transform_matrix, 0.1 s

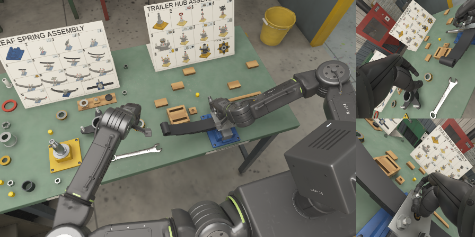R 478 -4 96, 8 2 -100, 99 13 9, 5, tips 9 27 90, 16 52 92, 5 38 53, -9 36 47, -19 35 42. L 452 308 233, 1 0 -100, -91 42 -1, 6, tips 12 -26 104, 13 -52 105, 5 -36 63, -8 -34 56, -18 -33 50. Base. Camera 38 318 988, 45 -17 -88, -30 -95 3
right matrix: -0.130 0.988 0.085 0.478 0.992 0.129 0.017 -0.004 0.006 0.086 -0.996 0.096; gripper: 0.005; thumb: 0.009 0.027 0.090; index: 0.016 0.052 0.092; middle: 0.005 0.038 0.053; ring: -0.009 0.036 0.047; little: -0.019 0.035 0.042
left matrix: -0.419 -0.908 0.007 0.452 -0.908 0.419 0.001 0.308 -0.003 -0.006 -1.000 0.233; gripper: 0.006; thumb: 0.012 -0.026 0.104; index: 0.013 -0.052 0.105; middle: 0.005 -0.036 0.063; ring: -0.008 -0.034 0.056; little: -0.018 -0.033 0.050
base: 0.000 0.000 0.000

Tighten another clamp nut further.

right matrix: -0.073 0.994 0.080 0.478 0.997 0.073 0.006 -0.005 0.001 0.080 -0.997 0.092; gripper: 0.000; thumb: 0.020 0.050 0.073; index: 0.020 0.027 0.073; ring: -0.009 0.035 0.047; little: -0.018 0.035 0.043
left matrix: -0.419 -0.908 0.005 0.453 -0.908 0.419 0.000 0.308 -0.003 -0.005 -1.000 0.233; thumb: 0.012 -0.026 0.105; index: 0.012 -0.052 0.105; middle: 0.005 -0.036 0.062; ring: -0.008 -0.034 0.055; little: -0.017 -0.033 0.050
base: 0.000 0.000 -0.001
